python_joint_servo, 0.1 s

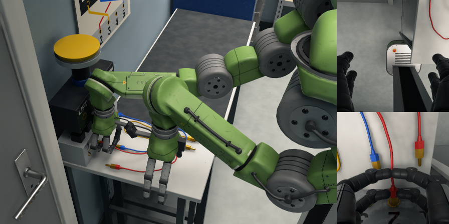R joints -20 30 22 40 144 111 76, 596 -8 33, 1 0 -100, 3 100 0, 0, tips 19 -8 131, 18 5 132, -18 12 130, -18 -12 130. L joints -9 -58 96 78 112 157 -149, 358 152 187, 0 0 -100, 0 -100 0, 126, tips 18 74 147, 18 -74 147, -18 -74 147, -18 74 147. Torso joints 749. Base. Camera 186 722 932, 21 -71 -67, -95 -30 3
right.servo_j([-0.353, 0.516, 0.385, 0.700, 2.514, 1.930, 1.326])
right.gripper.move(0.000)
right.move_thumb(0.019, -0.008, 0.131)
right.move_index(0.018, 0.005, 0.132)
right.move_middle(-0.018, 0.012, 0.130)
right.move_ring(-0.018, -0.012, 0.130)
left.servo_j([-0.165, -1.015, 1.680, 1.365, 1.951, 2.748, -2.597])
left.gripper.move(0.126)
left.move_thumb(0.018, 0.074, 0.147)
left.move_index(0.018, -0.074, 0.147)
left.move_middle(-0.018, -0.074, 0.147)
left.move_ring(-0.018, 0.074, 0.147)
torso.move(0.749)
base.move(0.000, 0.000, 0.000)

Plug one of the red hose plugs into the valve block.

right.servo_j([-0.354, 0.510, 0.389, 0.706, 2.513, 1.932, 1.328])
right.gripper.move(0.010)
right.move_thumb(0.019, -0.019, 0.131)
right.move_index(0.018, 0.018, 0.131)
right.move_middle(-0.018, 0.018, 0.131)
right.move_ring(-0.018, -0.019, 0.131)
